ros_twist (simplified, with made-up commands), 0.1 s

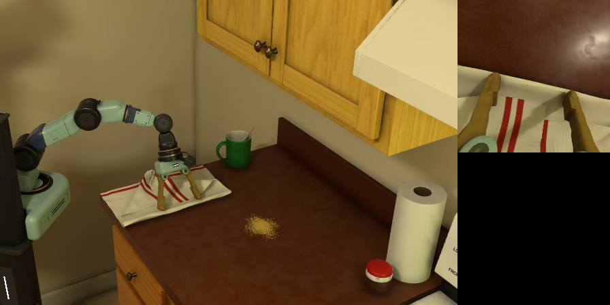R 97 -436 938, -28 -28 -92, -71 71 0, 100. Camera -1363 -935 1962, 85 21 -49, 25 -97 2

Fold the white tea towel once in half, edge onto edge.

twist: {linear: {x: 0.000, y: 0.000, z: 0.000}, angular: {x: 0.00, y: 0.00, z: 0.00}}
gripper: {position: 0.100}
